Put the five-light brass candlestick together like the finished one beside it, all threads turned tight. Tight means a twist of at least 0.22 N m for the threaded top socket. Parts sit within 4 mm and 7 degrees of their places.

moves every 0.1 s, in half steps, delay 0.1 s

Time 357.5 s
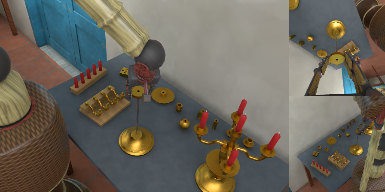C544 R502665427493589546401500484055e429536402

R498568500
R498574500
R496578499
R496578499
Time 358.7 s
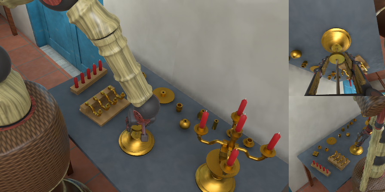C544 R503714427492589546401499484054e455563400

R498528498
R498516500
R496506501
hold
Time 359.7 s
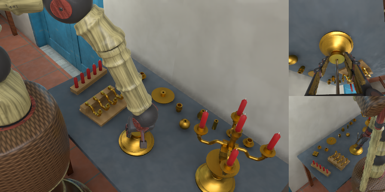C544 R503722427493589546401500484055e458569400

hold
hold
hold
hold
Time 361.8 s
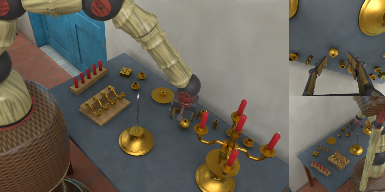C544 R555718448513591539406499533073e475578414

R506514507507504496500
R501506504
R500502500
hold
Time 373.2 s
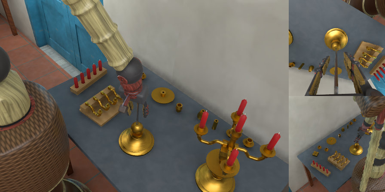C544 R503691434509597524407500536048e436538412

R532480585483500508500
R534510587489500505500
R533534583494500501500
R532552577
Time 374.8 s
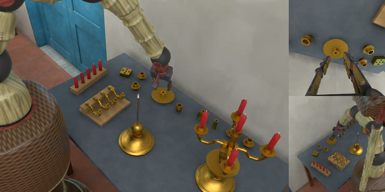C544 R533722499514591540406499535048e464577441

R502508502
R500502498503502497500
R500498498
hold
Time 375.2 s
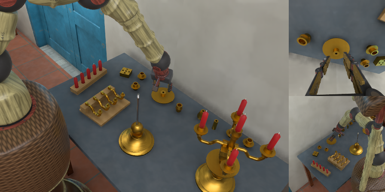C544 R534725500516589542407500536048e464581441

hold
hold
R498498498
hold
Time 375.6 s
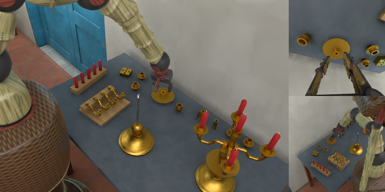C544 R534725500516589542407500536048e464581441

R500504498
R502518500
R500528498
R500526498
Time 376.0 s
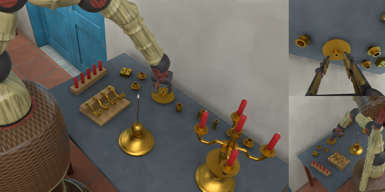C544 R535729500516589542407500536048e465585441

R500518498500500500460
R498508498500500500460
R498500498500500500460
hold
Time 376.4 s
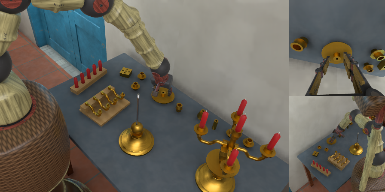C544 R535732500516589542407500536046e466587442

R498496498500500500460
R498496498500500500464
hold
hold
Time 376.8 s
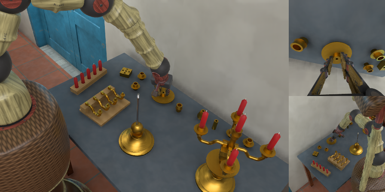C544 R535732500516589542407500536027e466587442

hold
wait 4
R497472495
R493446489
R488424472498500500500
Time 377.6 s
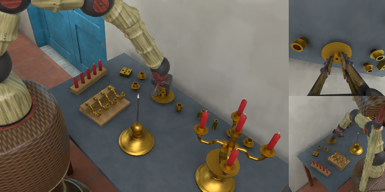C544 R535729499516589542407500536027e464582440

R477418454494500501500
R472416441494498501500
R469420437495498503500
R469422435495500503500
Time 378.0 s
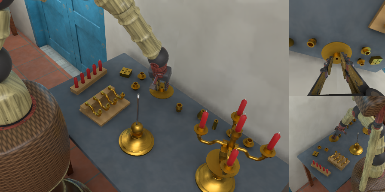C544 R530712489515591539406501535027e457566434

R471420437493500504500
R472416439
R474416440497500503500
R473414443496500501500
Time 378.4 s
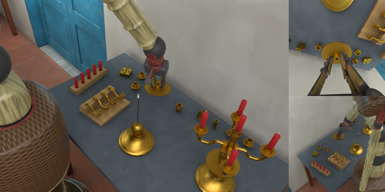C544 R523696476514592536406500535027e448551425

R475412444496500501500
R476410446
R476412446
R475412444
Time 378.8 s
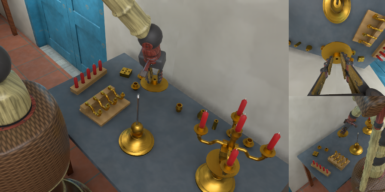C544 R518677464514593535406501535027e435538417

R475414442
R471420437502500500500
R468428431
R466442422504500499500
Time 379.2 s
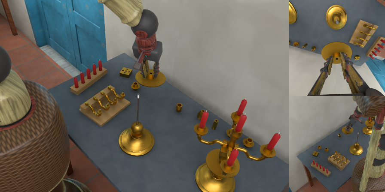C544 R513662453514593535407500535027e424531412

R463456416506500499500
R462476414508500498500
R465492420508500498500
R475510444
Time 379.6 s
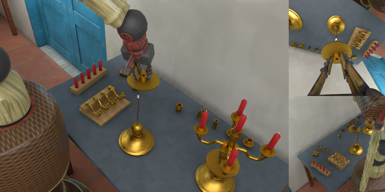C544 R504653433515590540407500535027e409528405

R488518472
R494516491500500500500
R497506495
R497498495
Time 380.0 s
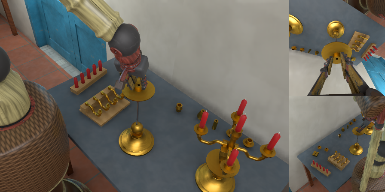C544 R502657428515590542406500535027e410529404

R495496497
hold
hold
hold
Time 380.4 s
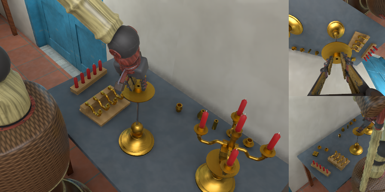C544 R501657427516590542407500535027e410529404

hold
R498496498
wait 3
R498500498
R498504498
R498508500
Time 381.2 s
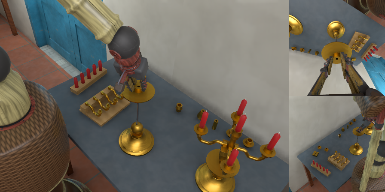C544 R501658427516590542406500535027e411529404

R498508500
R498506498
R498506498
R498506498
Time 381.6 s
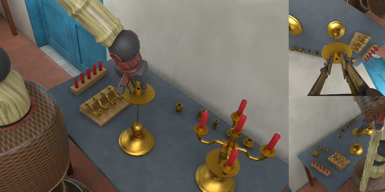C544 R502661427516590542406500535027e412530403

R498506500
hold
hold
hold
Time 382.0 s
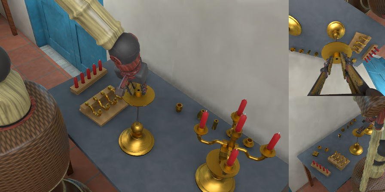C544 R502662427516590542407500535027e413530403

R498520498
R498548498
R498568498
R498574498
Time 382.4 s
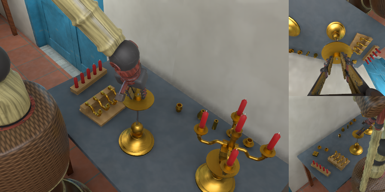C544 R502670427516589542406500535027e417533403

R498578498
R496580499e554538496
R496578499
R498574498
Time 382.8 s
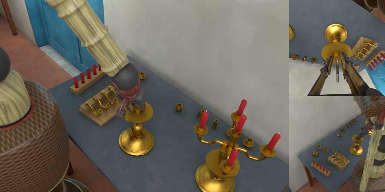C544 R502688427515589542406499535027e428541402

R498560498
R496544499
R496526499
R496518499
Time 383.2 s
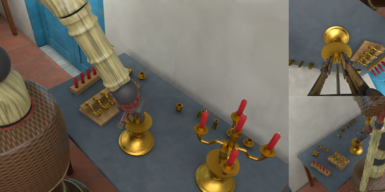C544 R502701427515589542406500535027e435550402

hold
R498500498
hold
hold
R498496500500500500500
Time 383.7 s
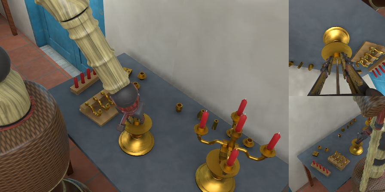C544 R502703427516589542406500535027e436552402

hold
hold
hold
R498498500500500500517
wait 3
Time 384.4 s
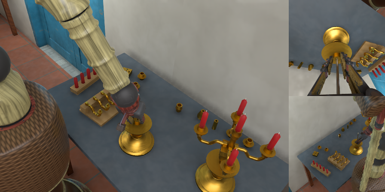C544 R502703427516589542406500535027e437552402

hold
R498498498
hold
hold
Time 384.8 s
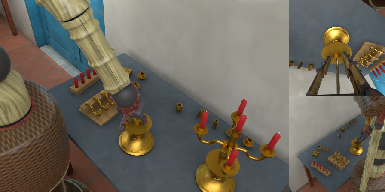C544 R502703427516589542406500535044e437552402

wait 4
R497498503
hold
hold
hold
R489484480
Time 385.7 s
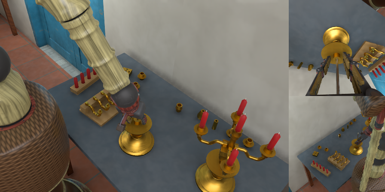C544 R502703427516589542406500535044e437552402

R484470467498500500500
R489460486485500505500
R498458519472500511500
R511468547468500511500
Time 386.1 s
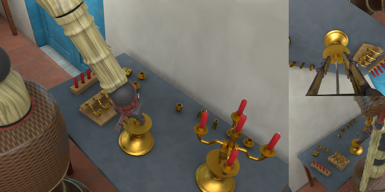C544 R500697424513593536407500535044e435544404

R520482561470500511500
R536492561472500511500
R556498557476500510520
R572508547481500508500
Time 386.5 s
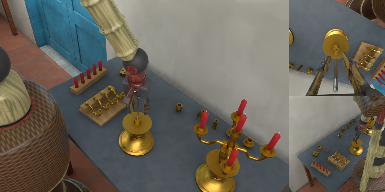C544 R507694437505599514407500535044e446540417

R583514539487500505500
R589520529492500502500
R590522525496500499500
R589526523
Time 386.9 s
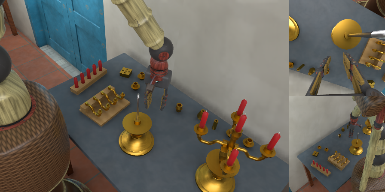C544 R525698445501600504406499535052e461550424

R592526524502500498500
R592526526505500497500
R591524531509500496500
R588524534513500493500
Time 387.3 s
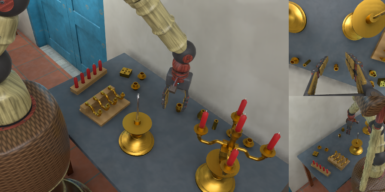C544 R543704450501600505406499535064e471560427

R588524535516502490500
R586526538518502490500
R587526540521500491500
R580528537523500491500
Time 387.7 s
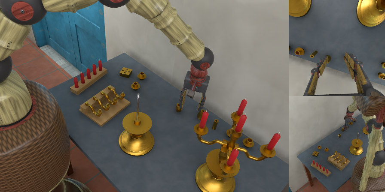C544 R566711459506598517407499536064e484578427

R571528533520500489500
R544526521514500491500
R521522510
R505514503
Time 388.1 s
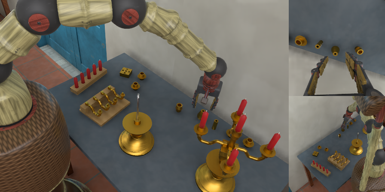C544 R579718465510596528406499535064e489589427

R500506502
R500500500
R500498500502500500500
hold
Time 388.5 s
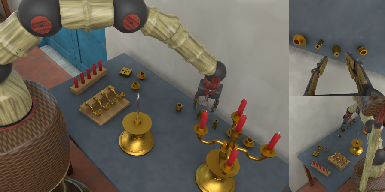C544 R580720465511595528406500535064e490590427

hold
R496496499
hold
hold
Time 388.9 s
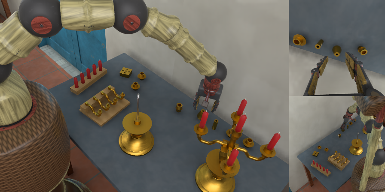C544 R580721465511595529406500535064e490590427

hold
R496514501
R496534499
R494546499
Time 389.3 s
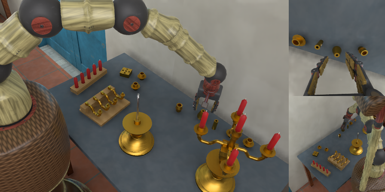C544 R579725465510595529406500535064e491593427

R496542501
R498536500
R498528498500502498460
R496516499500500498460
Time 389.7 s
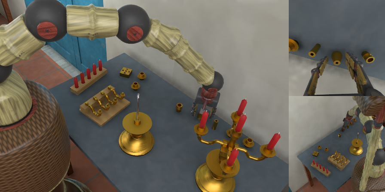C544 R580734465511595529407500536064e492600427

R496504501500500500460
R498498500
hold
R498496500502500498460
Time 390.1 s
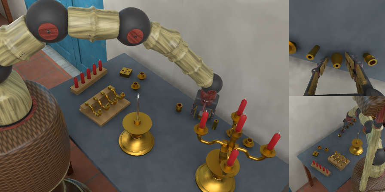C544 R579735465511595529407500536056e493601427

R498496500502500498460
R496496499500500500460
R498494498500500500490
R498494500500500500490
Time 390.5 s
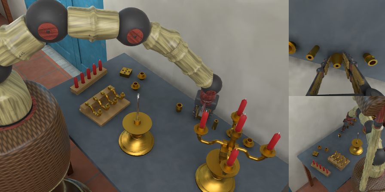C544 R579735465511595529407500536043e493601427

R498494500500500500490
hold
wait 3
R496492499
hold
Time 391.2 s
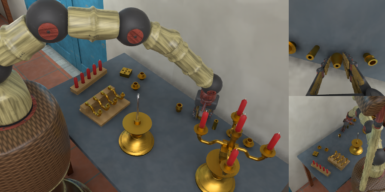C544 R579735465511595529407500536043e492601427

hold
hold
hold
R496470499
R489446496
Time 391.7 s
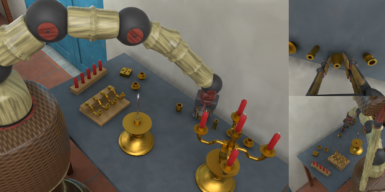C544 R579734465511595529407500536043e492599427

R468426487
R445424475
R433422468
R429424467
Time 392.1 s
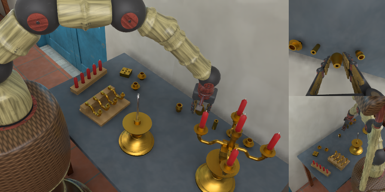C544 R573722462512595529407501536043e487586425

R429428467
R429428467
R429428467
R429426467
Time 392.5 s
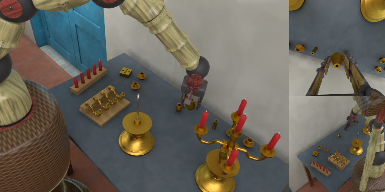C544 R558706455512595529407501536043e476567420

R429424469
R431424468
R431424468498500502500
R431424468
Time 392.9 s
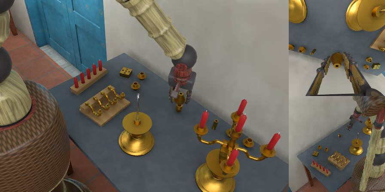C544 R542689447512595529407501536043e458547415

R431424468
R429426469
R427428467
R427430465
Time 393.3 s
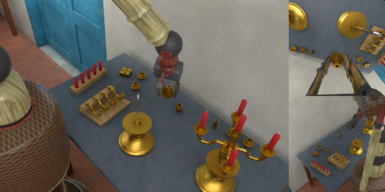C544 R529675441512595529407501536043e445537411

R425434466
R422436464500498502500
R424442464
R431450466500500502500
